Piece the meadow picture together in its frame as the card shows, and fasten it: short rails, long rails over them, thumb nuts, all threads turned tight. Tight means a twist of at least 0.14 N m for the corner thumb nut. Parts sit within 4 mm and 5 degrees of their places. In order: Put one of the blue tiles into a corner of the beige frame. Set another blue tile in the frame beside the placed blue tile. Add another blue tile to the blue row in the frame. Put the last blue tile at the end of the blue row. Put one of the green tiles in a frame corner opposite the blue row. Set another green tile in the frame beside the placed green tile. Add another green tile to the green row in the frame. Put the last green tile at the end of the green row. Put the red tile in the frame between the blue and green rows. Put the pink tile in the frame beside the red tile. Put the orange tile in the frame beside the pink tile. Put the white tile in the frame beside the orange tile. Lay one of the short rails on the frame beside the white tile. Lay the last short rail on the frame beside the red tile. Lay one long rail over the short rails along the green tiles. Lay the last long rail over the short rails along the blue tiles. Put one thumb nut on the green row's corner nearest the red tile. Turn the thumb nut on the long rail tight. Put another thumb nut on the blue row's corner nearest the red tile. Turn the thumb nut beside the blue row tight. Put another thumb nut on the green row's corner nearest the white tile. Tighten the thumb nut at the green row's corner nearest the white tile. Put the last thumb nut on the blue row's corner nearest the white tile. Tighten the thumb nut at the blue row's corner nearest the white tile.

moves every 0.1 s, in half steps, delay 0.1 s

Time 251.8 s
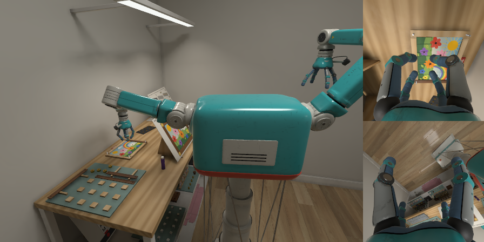C521 R669549488500600501401500515126t500427623i572500623m500572623r428500623e674507418 L405635533500600501411500454039t500526623i527500624m500473623r473500623e419552470

L501498504 B494499535
R498496494 L498496491500498500500 B492500547
L497496490 B492502548
B494503542
R498500508 B497503529
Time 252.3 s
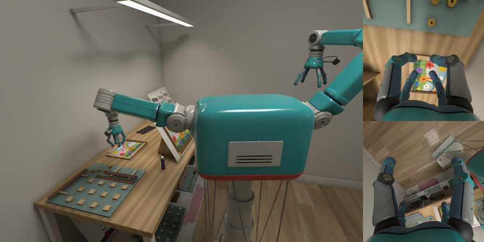C521 R662549498500600501400500503126t500427623i572500623m500572623r428500623e676507428 L395635511500600500418500443039t500526623i527500624m500473623r473500623e417552449

L500498504
R504498495 L504496502
L502496499
hold
hold
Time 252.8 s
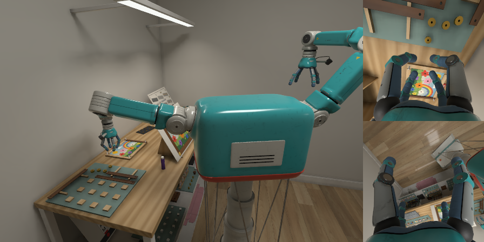C521 R659550503500600500400500498126t500427623i572500623m500572623r428500623e676507433 L391635503500600500420500439039t500526623i527500624m500473623r473500623e416552441

hold
hold
hold
L511498482 B500500500
L524500466500502500500
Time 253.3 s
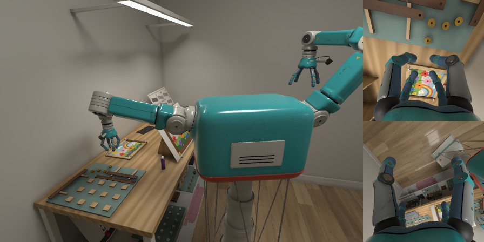C521 R659550503500600500400500498126t500427623i572500623m500572623r428500623e676507433 L391635503500600500420500439039t500526623i527500624m500473623r473500623e416552441

L539500446500506500500
L547502432500510500500
L554506421500510500500
L559512417499512498500
L552526425499512498500
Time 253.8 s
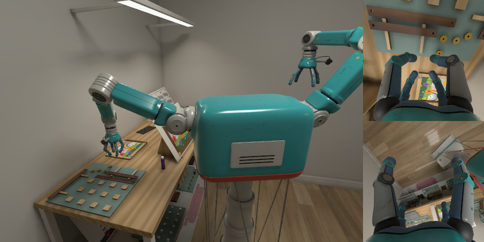C521 R659550503500600500400500498126t500427623i572500623m500572623r428500623e676507433 L402637488499600500417499444039t500526623i527500624m500473623r473500623e423534439

L542538440500510500500
L523542464500506500500
L510536485
L503522496499502498500
hold
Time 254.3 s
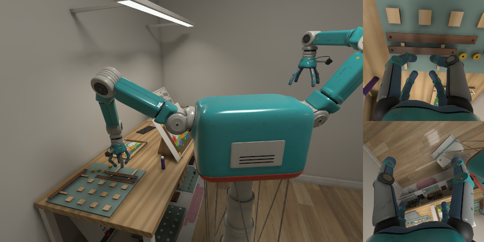C521 R659550503500600500400500498126t500427623i572500623m500572623r428500623e676507433 L411646475500600500413500450039t500526623i527500624m500473623r473500623e425531439

hold
hold
hold
hold
hold
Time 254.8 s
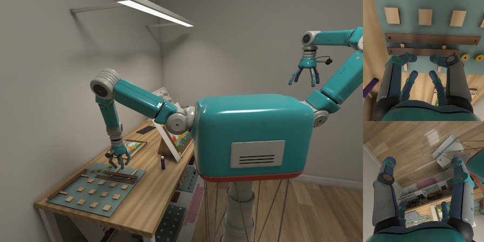C521 R659550503500600500400500498126t500427623i572500623m500572623r428500623e676507433 L411647475500600500413500451039t500526623i527500624m500473623r473500623e424532439

L499512494500502500500
L499528489500504500500
L499540489500504500500
L500544491
L499538494
